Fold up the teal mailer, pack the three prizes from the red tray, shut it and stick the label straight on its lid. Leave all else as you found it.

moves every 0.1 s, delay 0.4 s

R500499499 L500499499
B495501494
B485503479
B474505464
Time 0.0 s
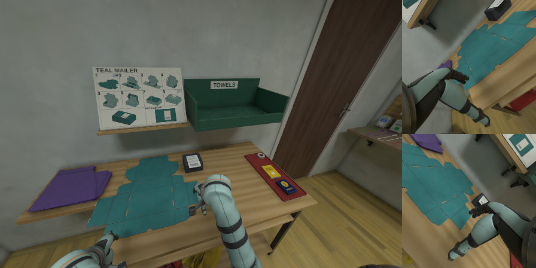C530 R502628336500600500462500593081t513490603i518589604m503590605e543633272 L434640297500600500538500407081t513510603i518411604m503411605e453636215 E478526

L502496494 B470506458
B475505466
B487502483
hold
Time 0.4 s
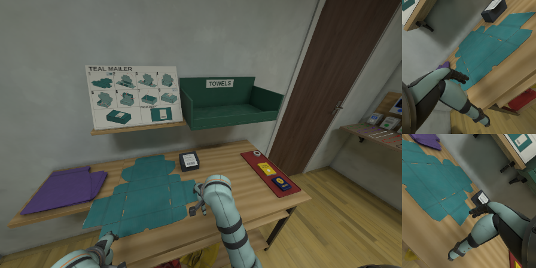C530 R502628334500600499463501593081t513490603i518589604m503590605e544633269 L434641295500600499538499407081t513510603i518411604m503411605e454635211 E478526

hold
hold
hold
hold
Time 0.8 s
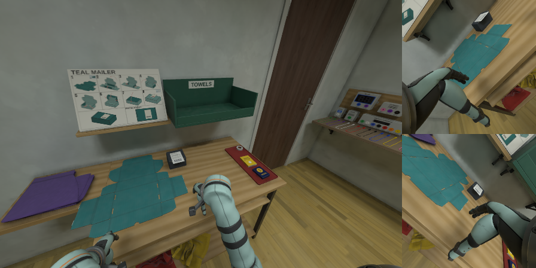C529 R501627337500600501462499593081t513490603i518589604m503590605e543634275 L433640298500600500538500407081t513510603i518411604m503411605e452636218 E478526

hold
R500498499
hold
hold
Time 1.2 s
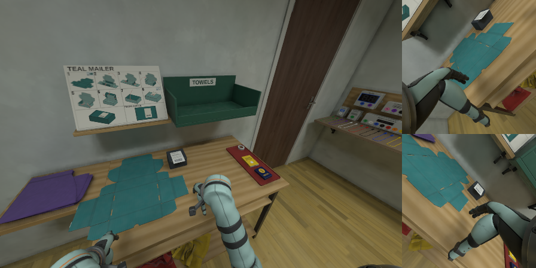C530 R502628335500600500462500593081t513490603i518589604m503590605e544633271 L434640297500600500538500407081t513510603i518411604m503411605e454636214 E478526

E501501
E516512
E543532
E570552
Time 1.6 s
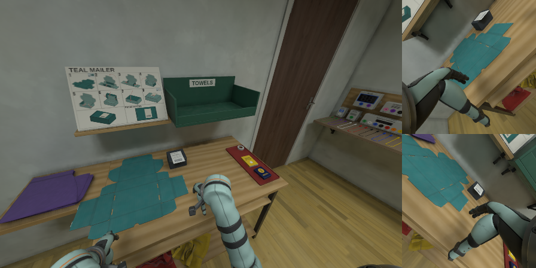C530 R502628336500600500462500593081t513490603i518589604m503590605e543633272 L434641297500600500538500407081t513510603i518411604m503411605e453636214 E478526

E581560
E570552
hold
hold
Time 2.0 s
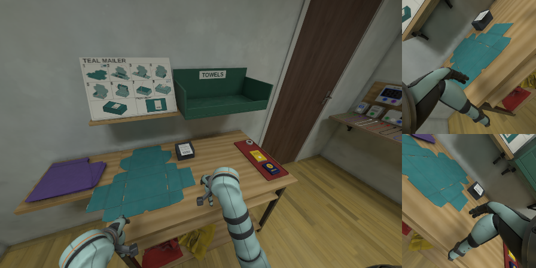C536 R517625335500600500476500597081t513490603i518589604m503590605e549631266 L444638306500600500524500403081t513510603i518411604m503411605e452633222 E486532

hold
hold
hold
hold
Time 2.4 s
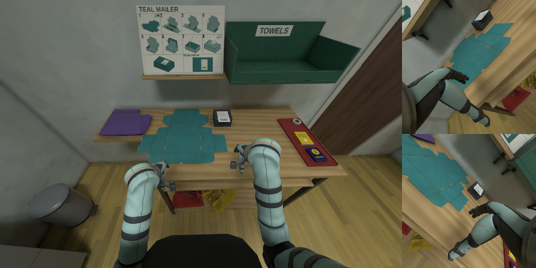C547 R541622329500600500500500600081t513490603i518589604m503590605e556628254 L464635319500600500500500400081t513510603i518411604m503411605e451630235 E500542

hold
Li500499500
Lt500505498i500494497m500497498
Lt500512494i500486493m500490495
Lt498516490i500482488m500484490
Lt499515489i500483487m500484488
Lt500510491
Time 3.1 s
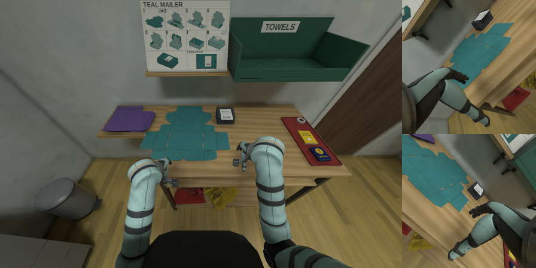C547 R542622329500600500500500600081t513490603i518589604m503590605e556628254 L464635319500600500500500400081t513511603i518410604m503410605e451630235 E500543

Lm500493494
Lm500497498
hold
Ri500501500
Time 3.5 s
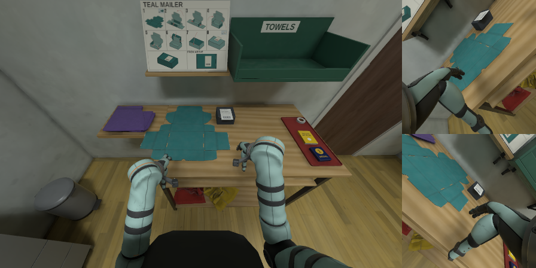C547 R542622329500600500500500600081t513490603i518589604m503590605e556628254 L464635319500600500500500400081t512529592i518391591m503393593e451630235 E500543

Rt500495498i500506497m500503498
Rt499488494i500513493m500510495
Rt500483490i500518489m500515491
Rt500484488i500517487m500516488
Rt500490491i500512490m500511491
Ri500506493m500507494
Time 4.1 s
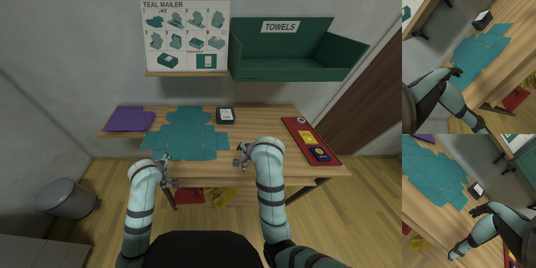C547 R542622329500600500500500600081t513487602i518591604m503591604e556628254 L464635319500600500500500400081t512531590i518390590m503390591e451630235 E500543

Rt500498498
Ri500501499
R499499500
R493499506500498501500
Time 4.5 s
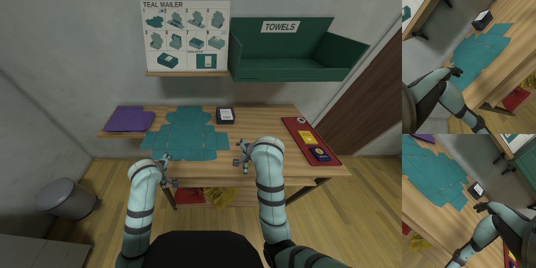C547 R542622329500600500500500600081t512470590i518609592m503608592e556628254 L464635319500600500500500400081t512531589i518390590m503390591e451630235 E500543

R481500517501494504500e508495516
R468502529500490506500e516491527
R460503538499489509500e519484538
R459504544498490511500e522477545
